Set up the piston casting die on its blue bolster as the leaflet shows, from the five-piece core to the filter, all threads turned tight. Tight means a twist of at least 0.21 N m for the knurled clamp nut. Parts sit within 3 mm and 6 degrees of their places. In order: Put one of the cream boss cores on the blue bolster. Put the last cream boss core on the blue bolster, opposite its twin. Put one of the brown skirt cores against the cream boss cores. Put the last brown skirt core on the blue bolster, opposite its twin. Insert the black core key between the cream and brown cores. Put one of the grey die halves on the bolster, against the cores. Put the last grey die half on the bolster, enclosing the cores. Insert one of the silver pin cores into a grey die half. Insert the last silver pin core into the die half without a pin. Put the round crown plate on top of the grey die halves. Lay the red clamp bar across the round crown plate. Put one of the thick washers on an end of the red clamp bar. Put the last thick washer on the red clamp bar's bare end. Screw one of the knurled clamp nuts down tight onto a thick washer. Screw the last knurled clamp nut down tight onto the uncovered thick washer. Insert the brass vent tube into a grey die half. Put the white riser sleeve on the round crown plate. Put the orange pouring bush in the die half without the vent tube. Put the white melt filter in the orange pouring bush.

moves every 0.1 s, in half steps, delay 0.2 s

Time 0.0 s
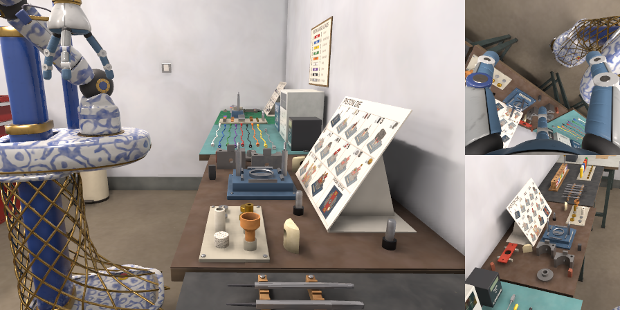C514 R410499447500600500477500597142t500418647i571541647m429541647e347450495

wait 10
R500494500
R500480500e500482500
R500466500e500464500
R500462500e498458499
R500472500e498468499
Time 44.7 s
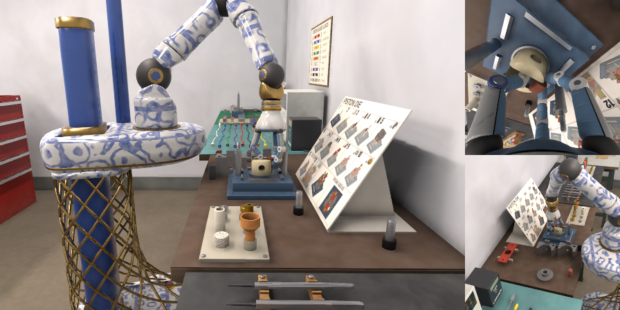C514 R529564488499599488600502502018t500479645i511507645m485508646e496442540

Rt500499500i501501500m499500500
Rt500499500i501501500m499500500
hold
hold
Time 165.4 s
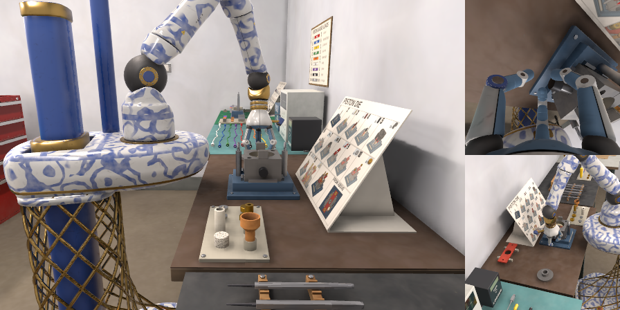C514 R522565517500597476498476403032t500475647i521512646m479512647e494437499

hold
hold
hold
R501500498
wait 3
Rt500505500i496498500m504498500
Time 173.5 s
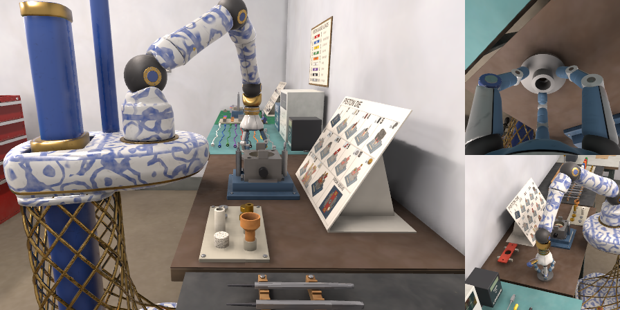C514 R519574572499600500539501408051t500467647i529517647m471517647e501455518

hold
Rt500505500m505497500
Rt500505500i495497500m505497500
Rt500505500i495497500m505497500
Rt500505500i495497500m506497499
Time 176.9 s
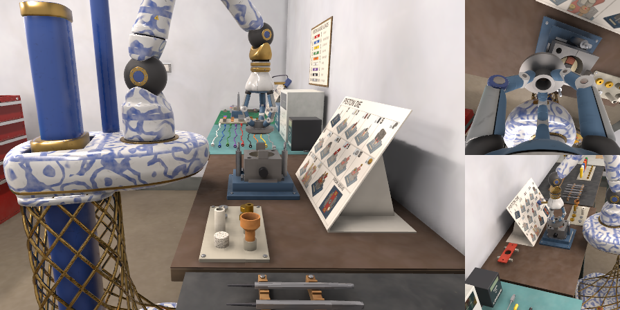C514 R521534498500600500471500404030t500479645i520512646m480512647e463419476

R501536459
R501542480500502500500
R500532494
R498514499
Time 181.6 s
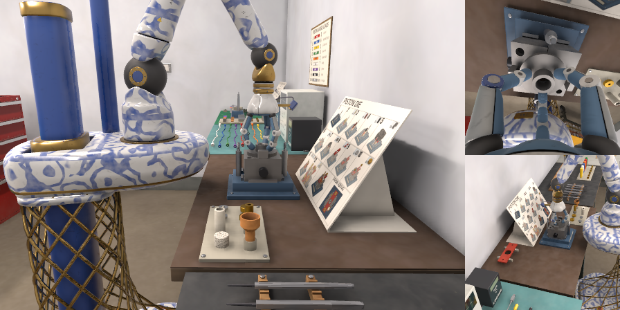C514 R522550486499600498464498407046t500470646i527516646m473516646e476423474

hold
R500496500t500499500m499500500
R500480500t500493500i505503500m494503500
R503462500t500489500i509505500m490506500
R505446510500496500500m492505500
R510442522499492502500
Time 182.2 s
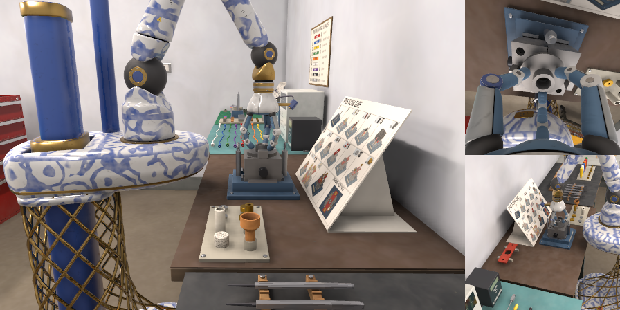C514 R522547486499600498464497407052t500465647i529517647m470517646e473422474

R519462545502482501500
R526490565502472501500
R531510577502460501500
R533520581500450500500
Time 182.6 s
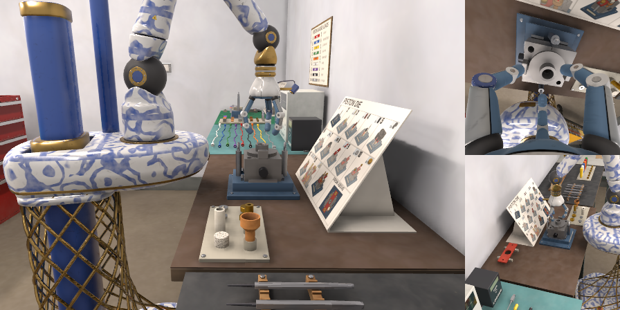C514 R525538493499600498473498404067t500458647i536521647m464521646e471421476

R534524580503442500500
R535526578504442498500
R538526575504442498500
R543526572503442500500e563540513
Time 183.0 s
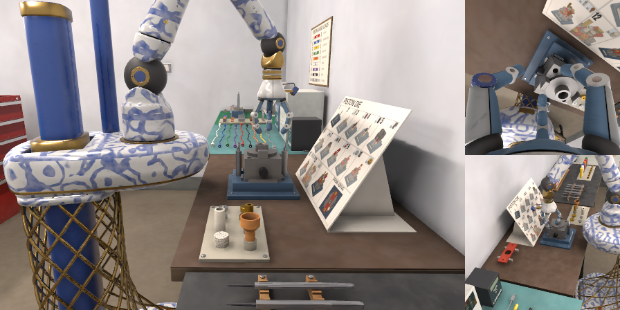C514 R532542509499600498510498401067t500458647i536521647m464521646e483426480

R550526567503442500500e567546511
R557526563503440500500e566550512
R562526557503440500500e563554515
R567528551504442498500e560560513
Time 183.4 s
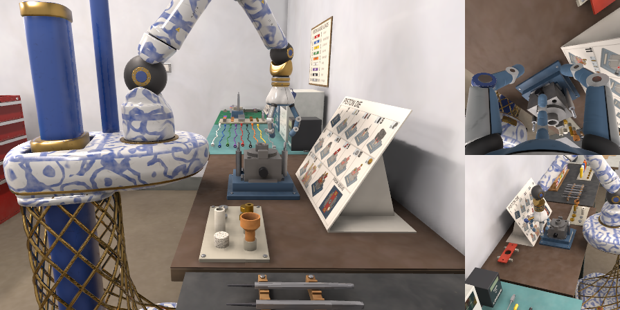C514 R542547524499600499550500414067t500458647i536521647m464521646e498436483

R572526542504442498500e559564511
R575526536501442498500e556570512
R579526531501442498500
R581526528501442498500
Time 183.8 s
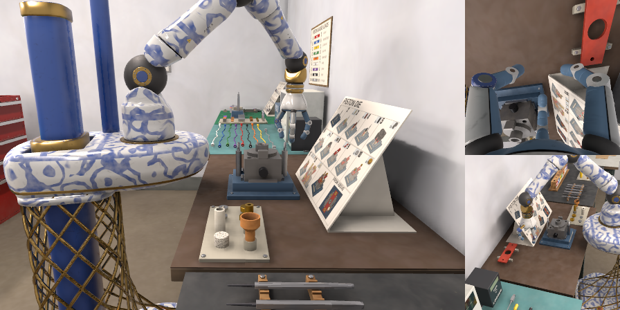C514 R556553535498600501582502443067t500458647i536521647m464521646e511450486

R586524527503444500500
R587528528503448500500
R578540526501460498500
R564550521500474497500
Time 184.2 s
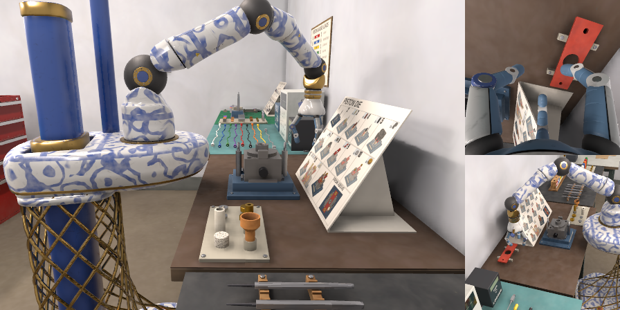C514 R574558541496600501598504480067t500458647i536521647m464521646e520469492

R539552510501486496500
R517546504
R504526501
R502508501
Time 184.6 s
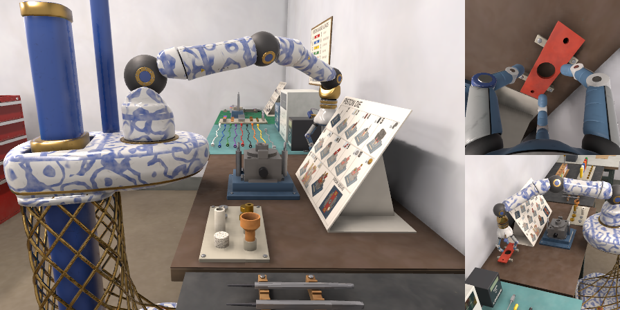C514 R585568544496600502600504497067t500458647i536521647m464521646e524485499

R500500500500500500500
hold
hold
Rt500499500i511506500m489506500
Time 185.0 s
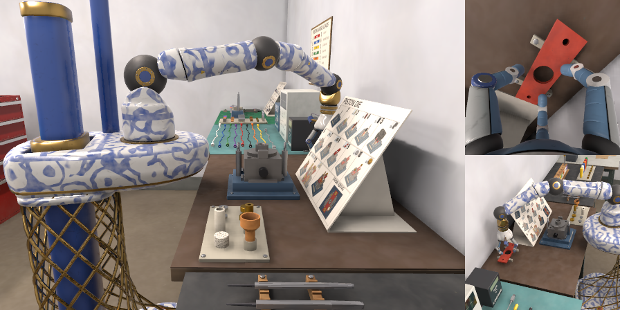C514 R586570544497600502600503497067t500458647i536521647m464521646e524486499

Ri519511500m481511500
Rt500499500i516509500m485509500
Ri511507500m489506500
Ri508505501m493504501
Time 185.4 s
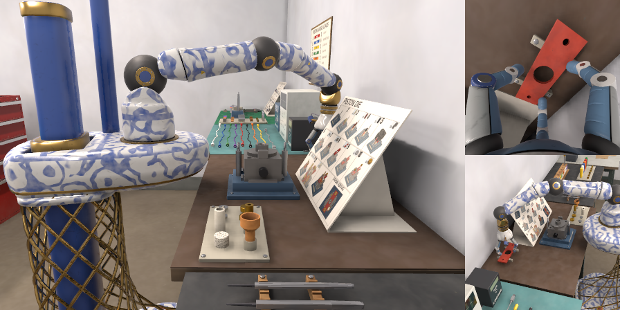C514 R586570545497600502600503497090t500458647i551529647m449529647e524486499

Ri506504501m494503501
Ri506504500m494503500
Ri507504500m493504500
Ri507504499m494504500
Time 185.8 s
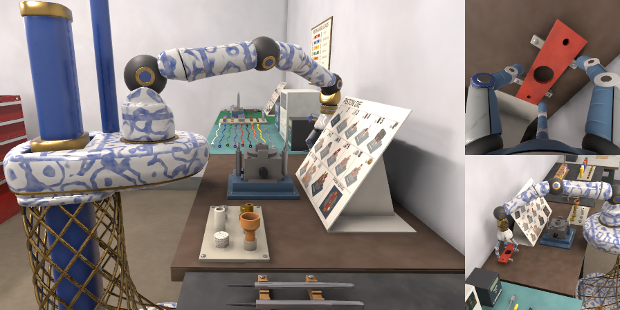C514 R586570545497600502600503497103t500457647i560535648m441534648e524486499

Ri507504499m494504500
Ri505503499m494504499
hold
R500500500
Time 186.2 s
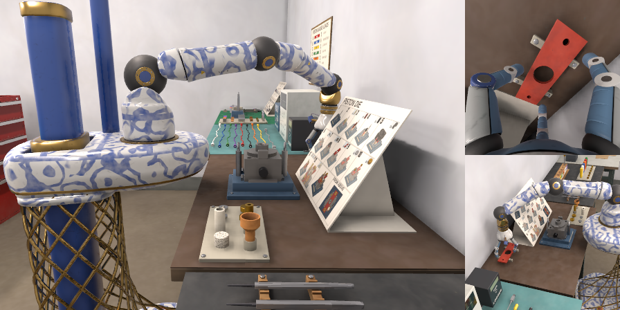C514 R585570545497600502600503497118t500457647i569540647m432539647e524486499

R500510500500500497500m499500500
R499520502501500496500
R500524500
R500522500t500501500
R500514500
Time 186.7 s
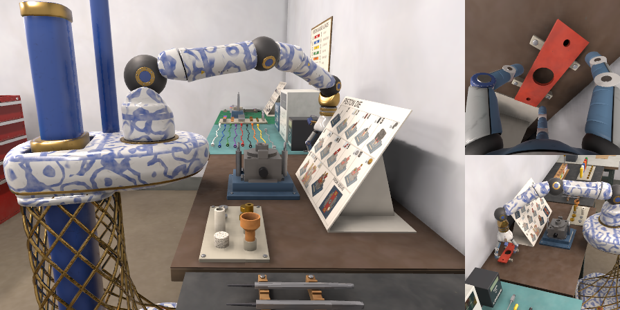C514 R585573545499600502600501497120t500457647i570541647m431540647e524486499

hold
hold
Rt500497500i496498500m503498500
Rt500517499i495497500m505497500
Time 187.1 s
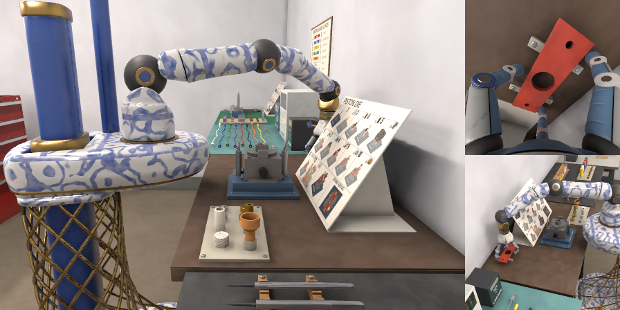C514 R586575545499600502600501497119t500458647i570540647m431540647e524487499

Rt500514503i494496500m505497500
Rt500525495i493496500m506497500
Rt500532482i493495500m507496500
Rt500532482i491493501m508494501
Rt500527485i490488502m509489502
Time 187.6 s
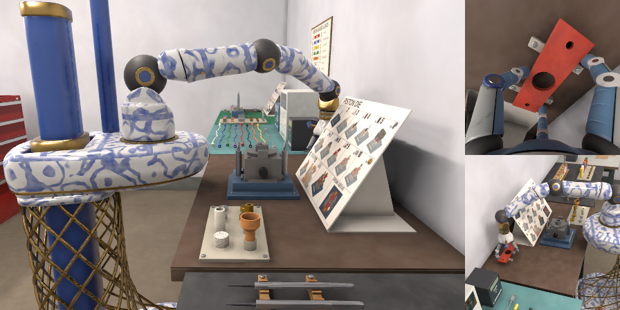C514 R585575545499600502600501497102t500471648i563539646m436539646e524487499

Rt500522489i490483503m508484503
Ri491483503
hold
hold
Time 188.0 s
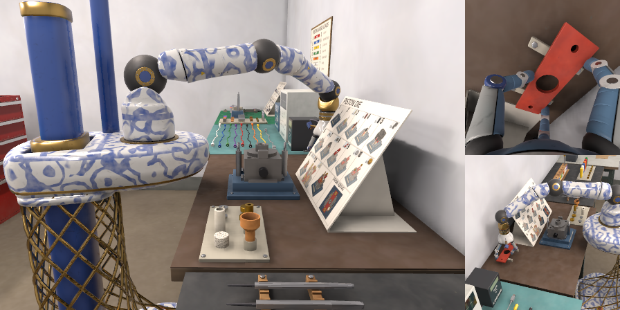C514 R585576545499600503600501497100t500477644i562543645m437543645e524487499

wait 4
R501480498
R501464498
R498440499500502500500
R497420500500506500500
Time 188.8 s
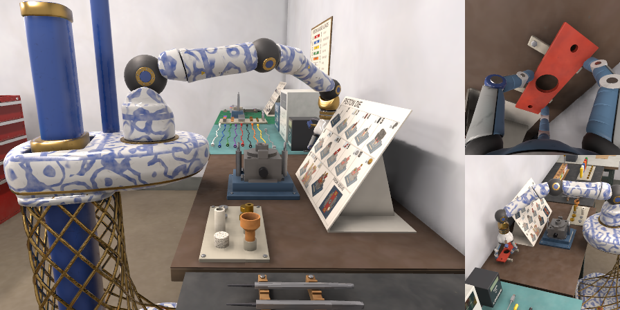C514 R586572545499600503600501497100t500477645i562542645m437543645e524485498

R500402500500514500500e491454492
R498396499500522500500
R497398497500532500500
R494400498500538500500
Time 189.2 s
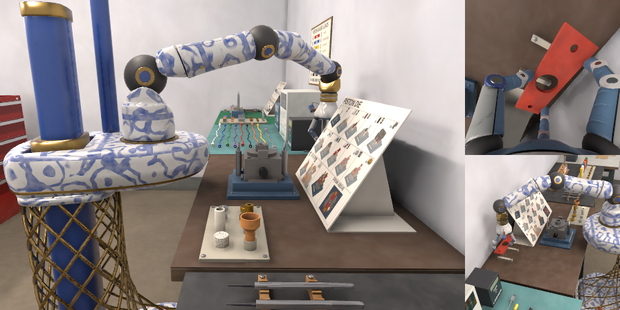C514 R586554545499600503599501488100t500477645i562542645m437543645e522476497

R485406493498540499500
R472414486498540499500
R453430475500540500500
R439448466500540500500
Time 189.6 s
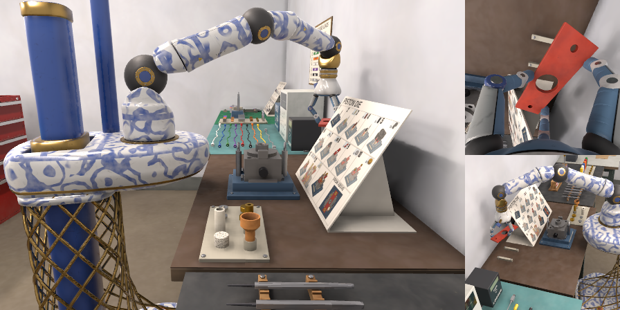C514 R582535543501600502592500460100t500477645i562542645m437543645e517463495

R430470458500540500500e454418449
R422488456499542502500
R419500453499542502500
R420506452499542502500
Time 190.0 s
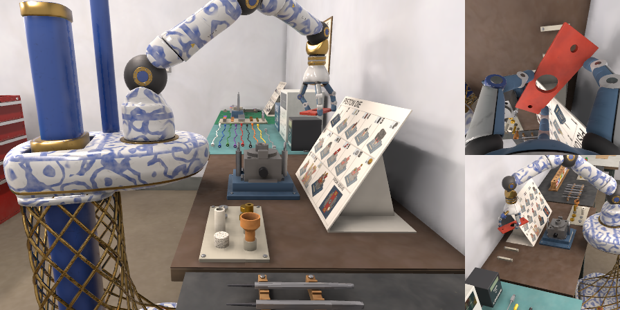C514 R568529535502600501576499435100t500477645i562542645m437543645e507445485

R423508446499542502500
R427508444499542502500
R431508440499542502500
R433508437499542502500
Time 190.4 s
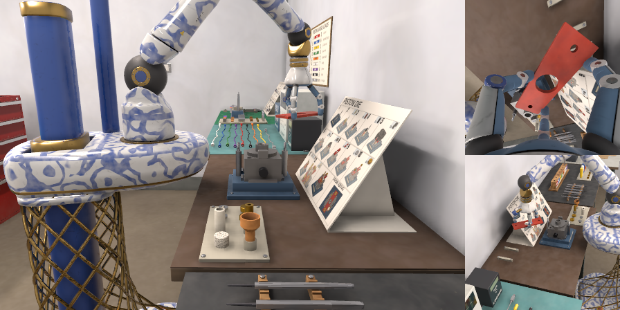C514 R551532524502600500553499415100t500477645i562542645m437543645e493433480

R437508432499542502500
R440508429499540502500
R442508426499540502500
R445508423499538502500
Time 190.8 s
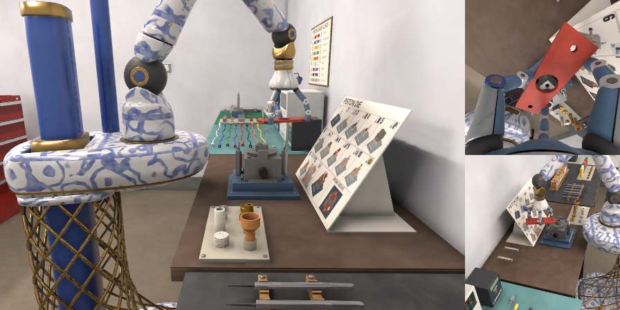C514 R538534510502600499524498403100t500477645i562542645m437543645e481425477

R448508423499530502500
R450510427497522500500
R457512439496514502500
R468514454497508503500
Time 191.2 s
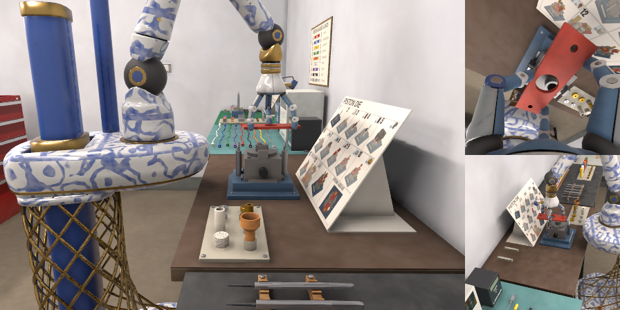C514 R526537494502600498501498400100t500477645i562542645m437543645e470420475

R482522471
R492526488
R497516497e516506490
hold
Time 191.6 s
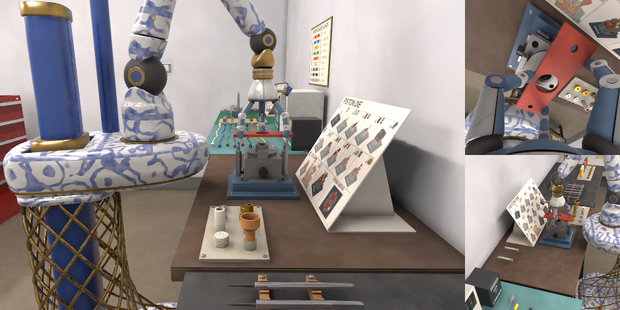C514 R522542488500600497498497400100t500477645i562542645m437543645e469420474

hold
hold
hold
hold
R500498500
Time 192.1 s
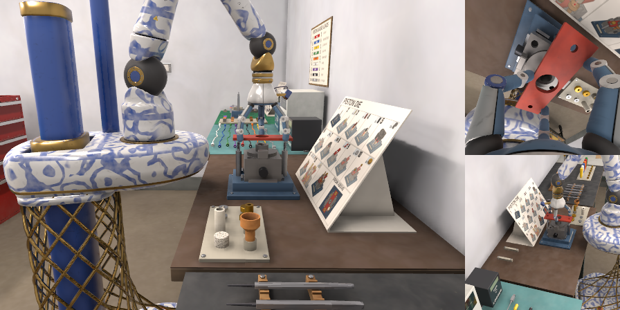C514 R522543488500600497498497400100t500477645i562542645m437543645e470421473

R500500500
hold
hold
hold
R499498502
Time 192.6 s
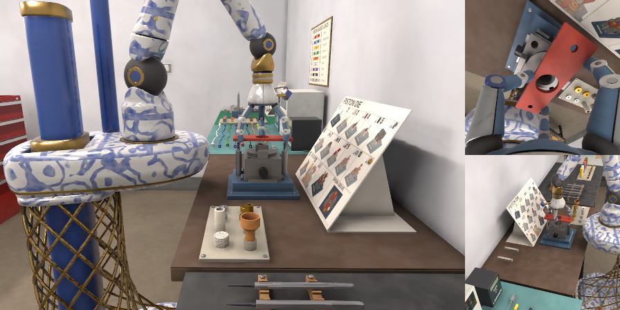C514 R522544488500600497498497400100t500477645i562542645m437543645e471421473

R497502500501500498500
R497506500
R498508499
R500508500
R500508500498500499500
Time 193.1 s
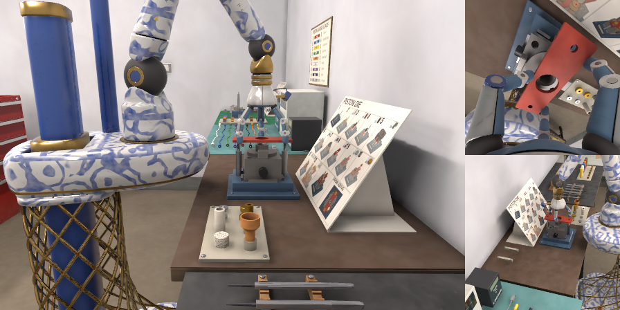C514 R522545488501600498498498400100t500477645i562542645m437543645e471421472

R500506500
R500506500
R500508500
R500508500
